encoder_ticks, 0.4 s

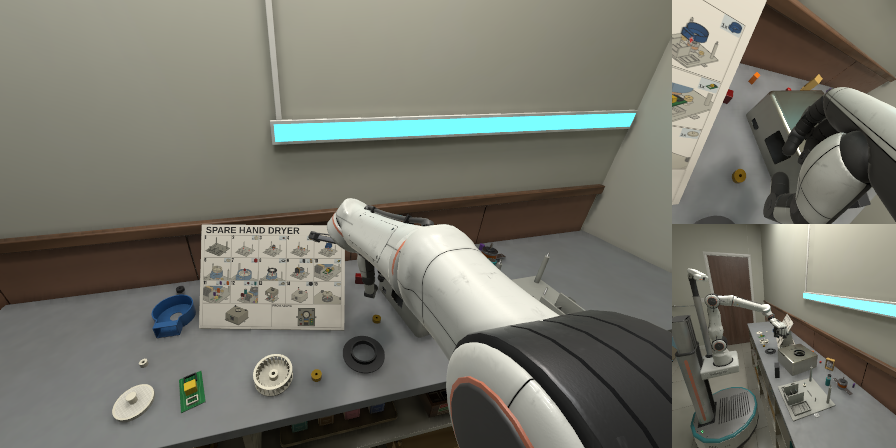R joints 2 -4 113 -56 60 45, 572 -118 149, -5 -11 -99, 71 -70 4, 13, tips 24 42 155, 25 91 157, 9 62 106, -14 58 94, -31 56 85. Torso joints 413. Base. Camera 30 134 649, 86 -21 -47, -24 -97 0
2066,2001,3332,1410,2729,2563,13,24,42,155,25,91,157,9,62,106,-14,58,94,-31,56,85,413,0,0,2048

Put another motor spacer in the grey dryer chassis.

1955,2009,3332,1383,2785,2636,13,24,42,155,25,91,157,9,62,106,-14,58,93,-30,56,85,413,0,0,2048
